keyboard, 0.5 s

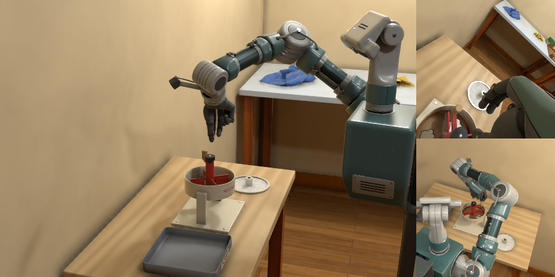R 18 583 1595, 0 100 0, 25 0 97, 31, tips 15 24 124, 24 70 125, 6 70 125, -10 41 66, -21 39 59. Base. Camera 826, 0 35 94, 100 0 0

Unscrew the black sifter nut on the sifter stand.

> a8 f23 s20 e20 z2
